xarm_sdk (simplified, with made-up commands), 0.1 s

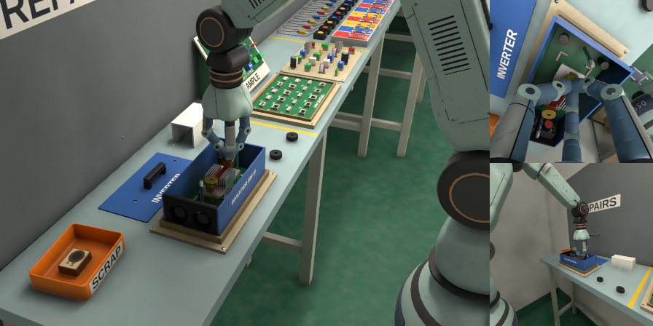R 407 -69 84, -1 0 -100, -100 -2 1, 0, tips 0 -7 144, 7 3 144, -5 4 144. Base. Camera 48 700 613, 33 -77 -54, -92 -39 0
arm.set_servo_cartesian([406.6, -69.0, 84.3, 179.6, -0.1, -88.8])
arm.set_gripper_position(0)
arm.move_thumb(0.0, -6.6, 144.4)
arm.move_index(6.6, 3.3, 144.5)
arm.move_middle(-5.4, 4.1, 144.3)
base.move(0.0, 0.0, 0.0)

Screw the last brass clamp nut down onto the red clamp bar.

arm.set_servo_cartesian([406.6, -69.0, 90.3, 179.6, -0.1, -81.8])
arm.move_thumb(0.0, -11.6, 145.4)
arm.move_index(9.6, 5.3, 145.5)
arm.move_middle(-9.4, 5.1, 145.3)
base.move(-0.1, 0.1, 0.0)
